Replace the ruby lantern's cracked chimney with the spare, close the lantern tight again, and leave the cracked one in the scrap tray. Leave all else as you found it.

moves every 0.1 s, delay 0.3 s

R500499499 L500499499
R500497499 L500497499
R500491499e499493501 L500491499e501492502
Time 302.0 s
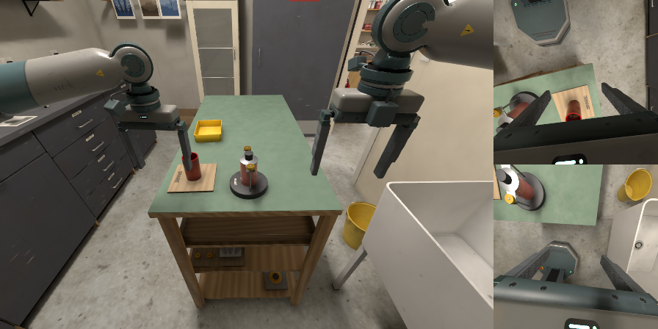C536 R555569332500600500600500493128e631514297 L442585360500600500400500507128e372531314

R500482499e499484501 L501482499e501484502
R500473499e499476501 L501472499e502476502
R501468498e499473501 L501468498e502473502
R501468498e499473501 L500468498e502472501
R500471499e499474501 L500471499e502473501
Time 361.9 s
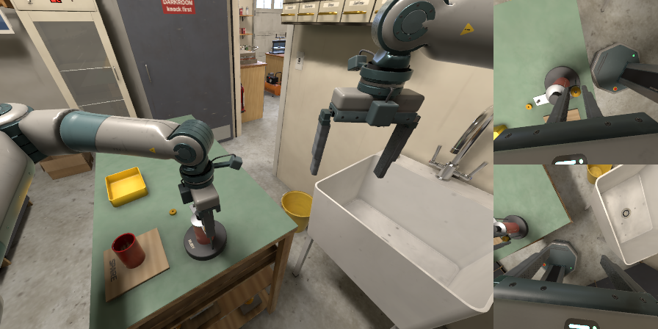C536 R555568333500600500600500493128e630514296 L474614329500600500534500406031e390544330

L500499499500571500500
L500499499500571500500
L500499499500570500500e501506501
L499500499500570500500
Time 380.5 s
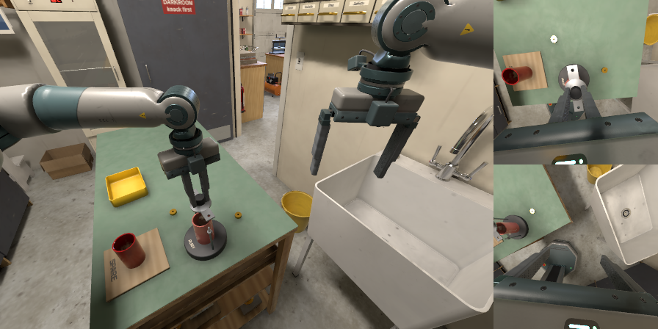C536 R555568333500600500600500493128e631514297 L469600347500600500582500557027e387532327

L511529551
L508546539
L506558530
L505562526
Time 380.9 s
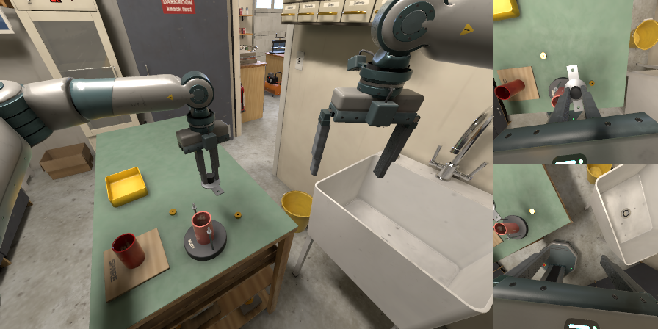C536 R555569332500600500600500493128e630514296 L473600365500600498582501557027e395534331

L505563523e517534510
L504561521
L503552514
L502542507
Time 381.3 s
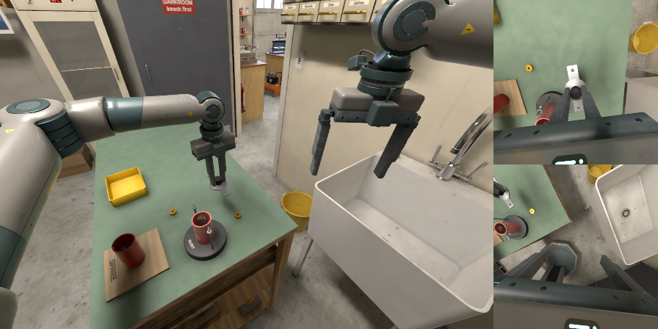C536 R555568332500600500600500493128e630514296 L476620379500600499582501557027e403547336

L501530501
L500520499
L499511499
hold
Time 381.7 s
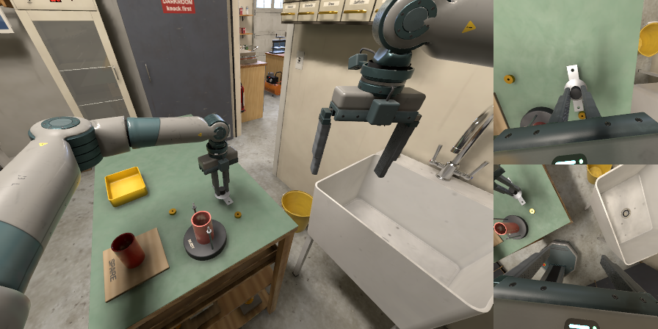C536 R555568332500600500600500493128e630514296 L477637384500600499582500557027e406555338

hold
hold
hold
L500500499500500500518
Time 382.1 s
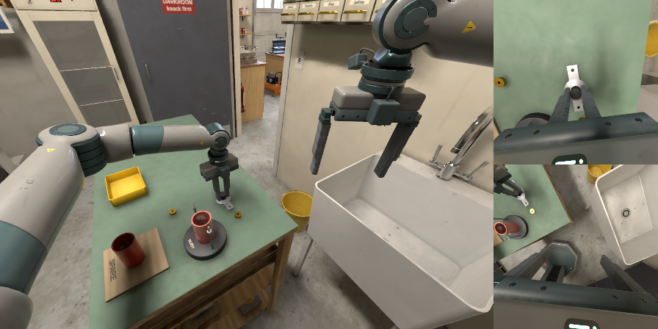C536 R555568332500600500600500493128e630514296 L477641384500600500582500557027e406557338

hold
hold
hold
hold
hold
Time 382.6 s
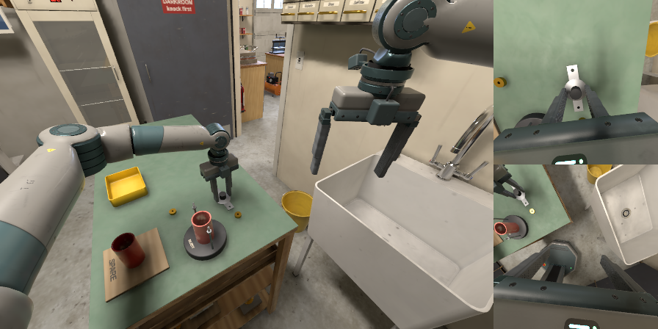C536 R555568332500600500600500493128e630514296 L477641384500600500582500557045e407557338

L499486499
L499472498501500500505
L498455493
L497447485500500500510
L495443476
L493442468500500500509
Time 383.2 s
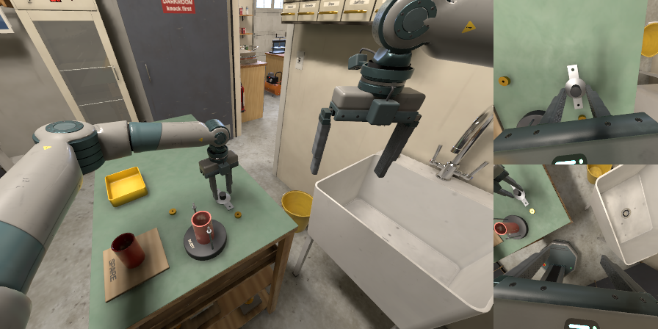C536 R555568332500600500600500493128e630514296 L477636384500600500582500557050e406555338

L491445461500500500500
L490450455499500500505e478469486
L488464447499500500500
L486478439499500500503
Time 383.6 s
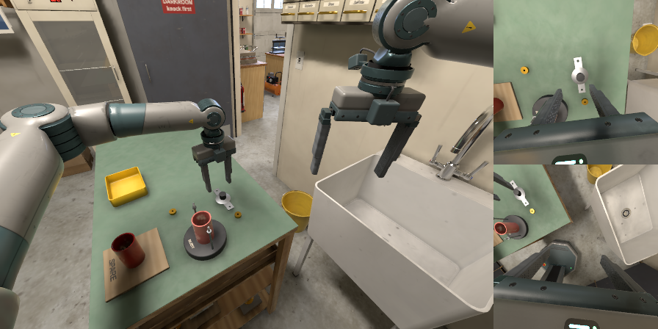C536 R555568332500600500600500493128e630514296 L475615374500600501582499557068e399542334

L486491435
L486496436
L488498446
L491499458
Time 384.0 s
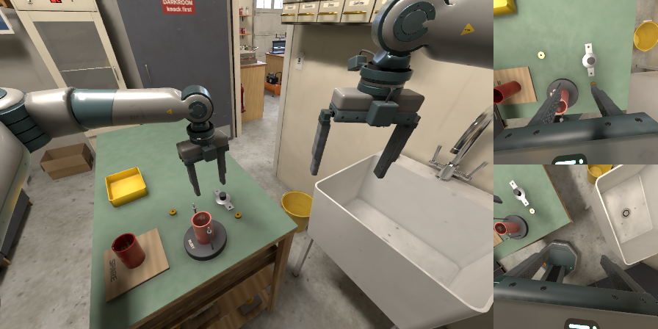C536 R555569332500600500600500493128e630514296 L470606356500600501582499557076e389536328

L495500475
L498500487498500500503
hold
L500500498499500500500
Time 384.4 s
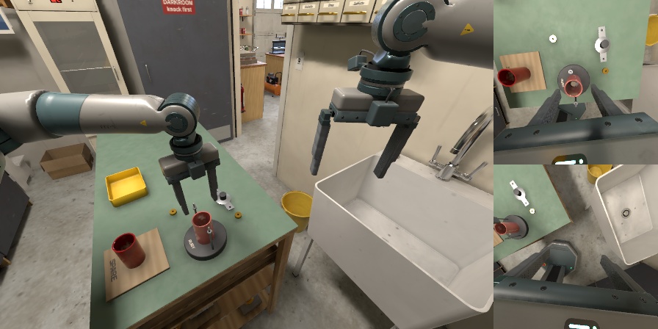C536 R555568333500600500600500493128e631514297 L467606341501600501582499557076e383536325

hold
hold
hold
L500509499
L500519499
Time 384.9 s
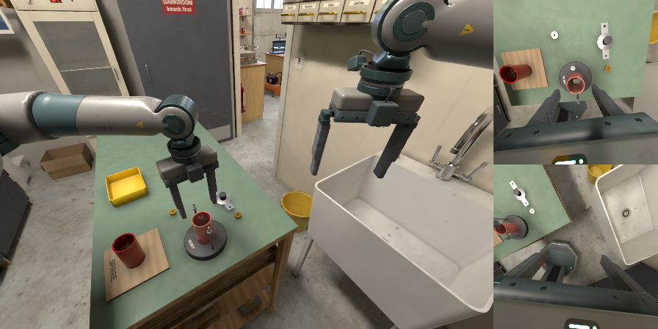C536 R555569333500600500600500493128e631514296 L467606340501600500582500557079e383536324

L500531499
L499535499e501518504
L499537498
L500535498
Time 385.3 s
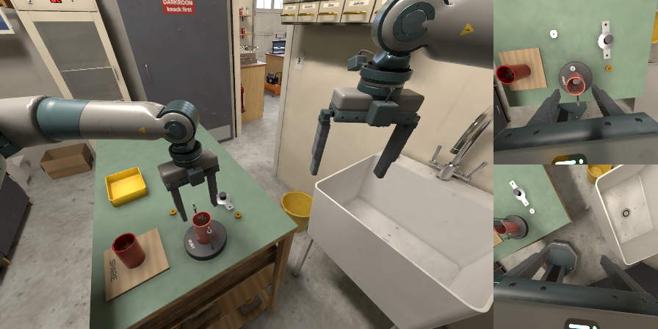C536 R555568333500600500600500493128e630514297 L467611340500600500582500557079e383539325

L500529499
L500522499
L500512499
hold
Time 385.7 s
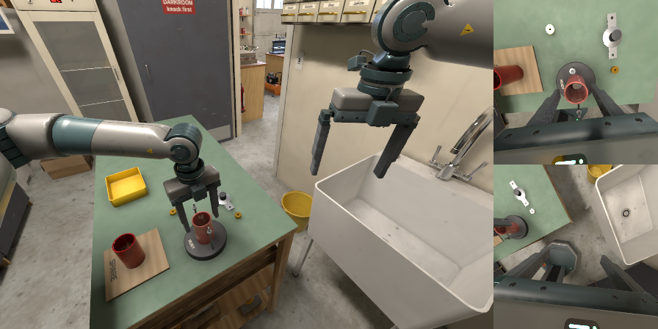C536 R555569333500600500600500493128e631514297 L467624340500600500582500557079e384545327

L500501499
L500499499501500500474
hold
L500499499
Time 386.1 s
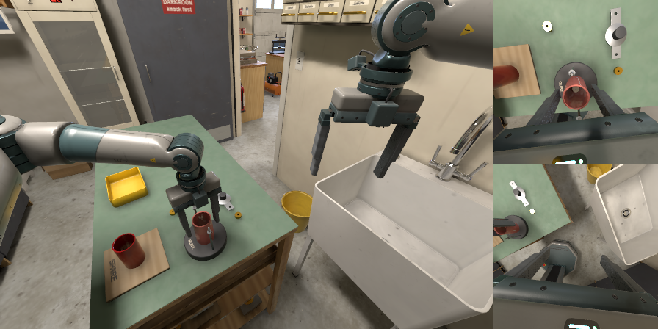C536 R555569333500600500600500493128e631514296 L467627340500600500582500557079e384547327

hold
hold
L500499499500500500496
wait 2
L500493499
L500485499
L500473499
L500465499
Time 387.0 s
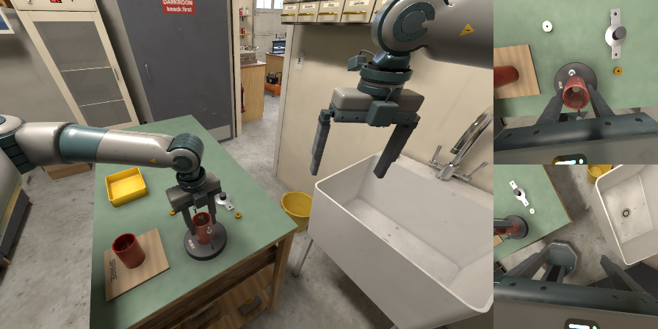C536 R555569333500600500600500493128e631514296 L467627340500600500582500557057e384547327

L500455499e501473496
L500449499
L500444499
L497445500
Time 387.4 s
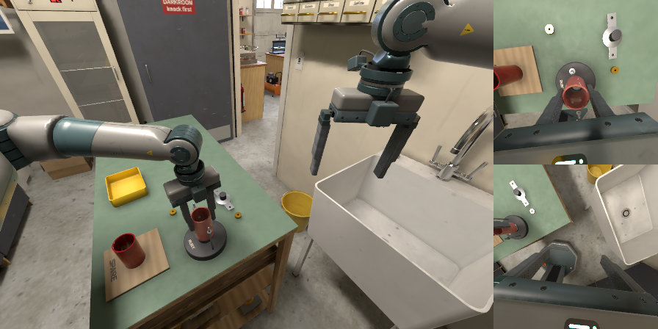C536 R555569332500600500600500493128e631514296 L467620340500600501582499557057e383544326

L486453508
L472465517
L459480527
L450491532
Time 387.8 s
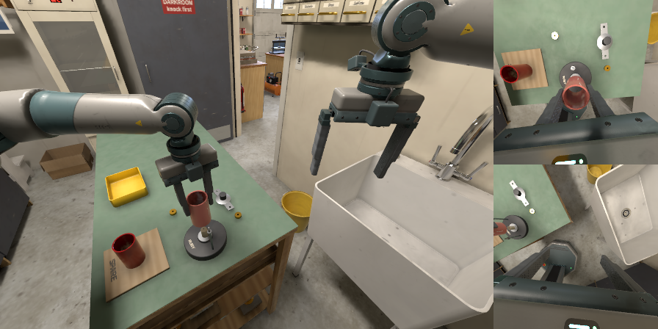C536 R555568333500600500600500493128e630514296 L467600340501600501582499557057e382532323

L445498535e473508480
L444501535
L445504535
L446508535
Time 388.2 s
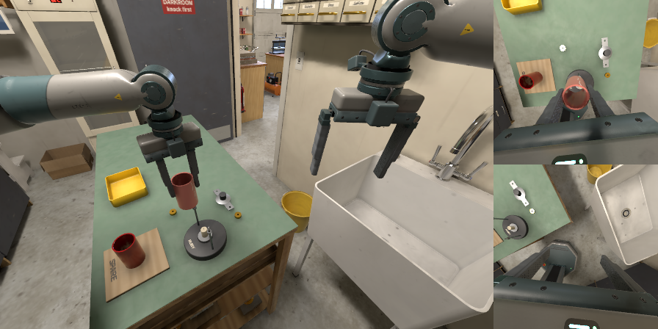C536 R555568333500600500600500493128e631514297 L453594349501600500582499557057e373533316

L446512535
L446515535
L446516535
L446517535
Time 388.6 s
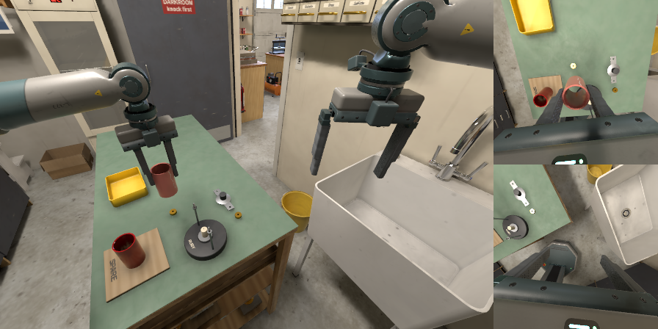C536 R555568333500600500600500493128e631514297 L437595360501600500582499557057e367536311

L447516535e497509499
L447517534e499508501
L447516535501500501500
L447516535
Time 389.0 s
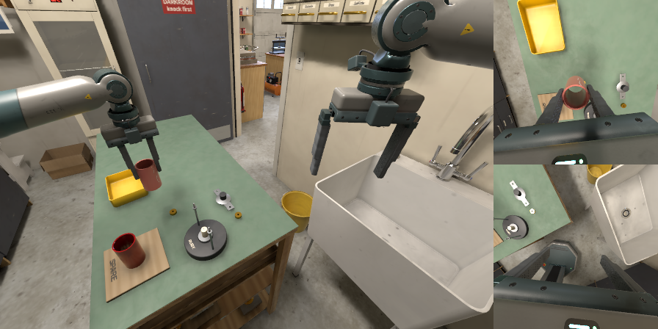C536 R555568333500600500600500493128e631514296 L416601374501600499582499557057e362542308

L447516535
L448516535
L449516534
L452515532
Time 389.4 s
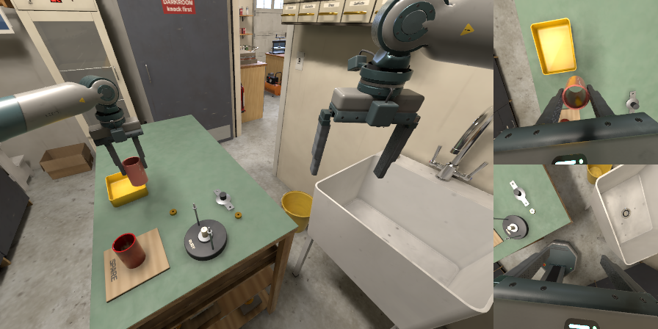C536 R555568333500600500600500493128e631514296 L400606384501600499582500557057e362544308

L460512527
L470509520
L483504512
L493501505
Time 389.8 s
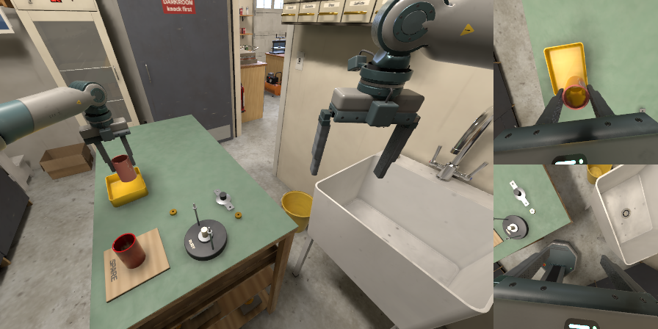C536 R555568332500600500600500493128e631514296 L381613397501600499582499557057e367548314

hold
hold
hold
hold
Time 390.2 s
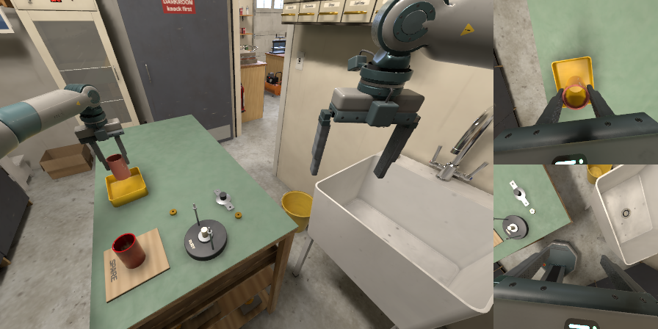C536 R555568332500600500600500493128e631514296 L374615401501600500582500557057e369549316

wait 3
L502497499
hold
hold
L502498498
hold
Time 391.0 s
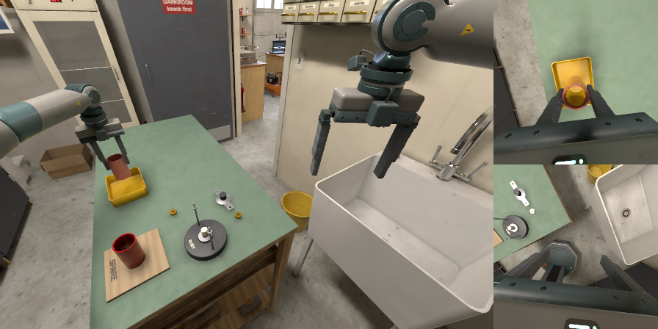C536 R555568332500600500600500493128e631514296 L375615402500600500582500557057e370549316

hold
hold
L501508499
L501519499
L501530499
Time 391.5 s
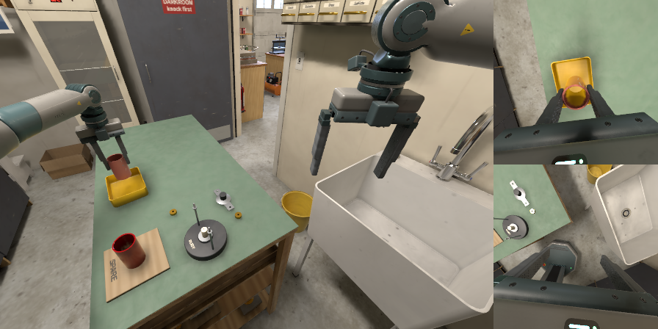C536 R555568332500600500600500493128e631514296 L375615402500600500582500557057e369549316

L500534498
L500530499
L501523498
L501515499
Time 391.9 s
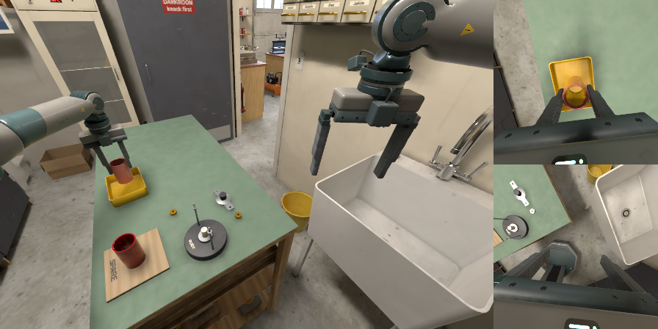C536 R555568332500600500600500493128e631514296 L375624402500600500582500557057e369553316

L501511498
L501506499
hold
hold
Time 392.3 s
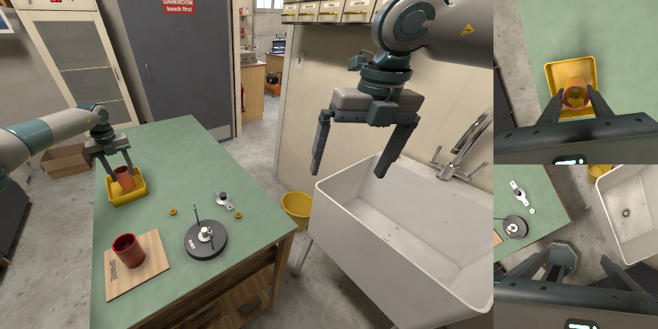C536 R555568332500600500600500493128e631514296 L375630402500600500582500557057e369556316

L501499498
hold
hold
L501499498500500500518
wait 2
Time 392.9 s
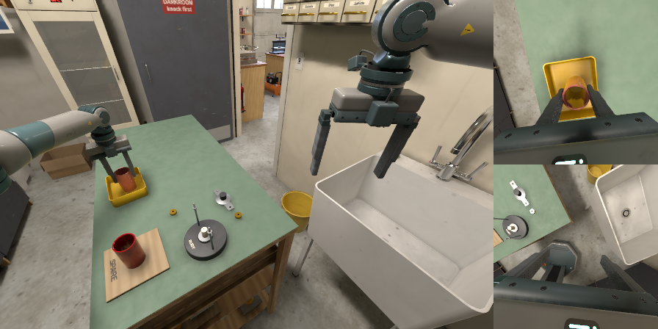C536 R555568332500600500600500493128e631514296 L375632402500600500582500557057e369557316

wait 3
L501486499
L501472498
L503457496e501479501
L506452490500500500503e496477494
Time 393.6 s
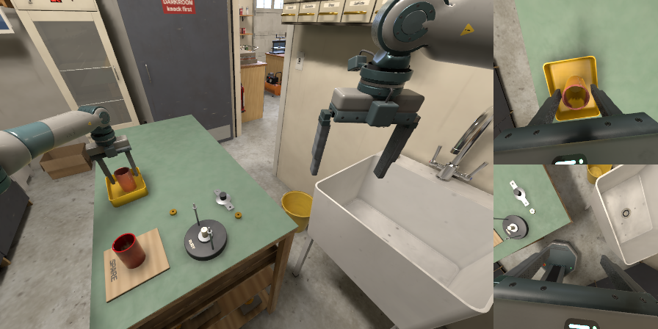C536 R555568332500600500600500493128e631514296 L375632402500600500582500557075e369556316

L514462474e484480483
L523476458
L529490445
L532495440500500500503
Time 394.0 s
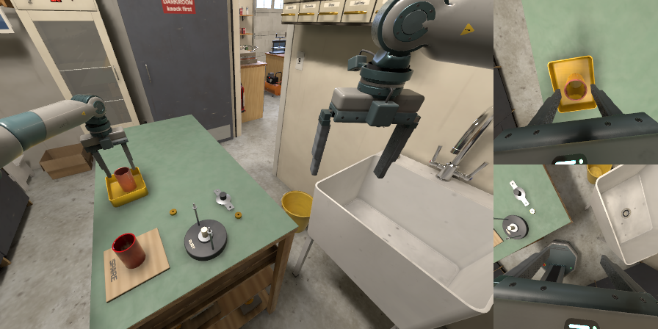C536 R555568332500600500600500493128e631514296 L376619400500600500582500557078e367549313

L533497439
L534498439
L534498439
L534498439498500499504
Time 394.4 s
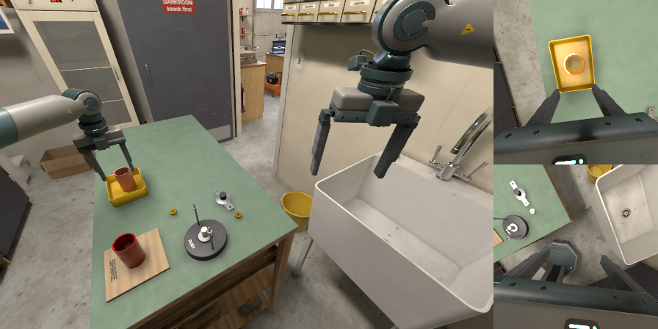C536 R555568332500600500600500493128e631514296 L384615386500600501582500557081e358548303

L533497439
L533498439e488499479
L534498439
L534498439
